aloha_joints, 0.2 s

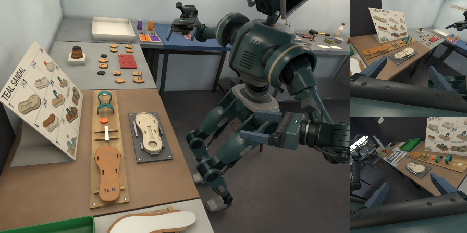R joints -1 67 26 141 -73 57 4, 350 -184 1121, 47 79 -39, 77 -58 -26, 110. L joints -21 54 59 108 124 -89 131, 341 421 1089, 54 -76 -35, -81 -59 1, 110. Torso joints 377. Base. Camera 745 786 1443, -33 -73 -60, -94 31 14
[-0.369, 0.937, 1.028, 1.878, 2.158, -1.553, 2.294, 1.00, -0.022, 1.171, 0.448, 2.465, -1.266, 0.994, 0.064, 1.00, 0.377, 0.000, 0.000, 0.000]

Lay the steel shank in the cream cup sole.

[-0.369, 0.938, 1.027, 1.877, 2.158, -1.552, 2.293, 1.00, -0.021, 1.173, 0.445, 2.464, -1.266, 0.992, 0.064, 1.00, 0.377, 0.016, 0.033, -0.024]
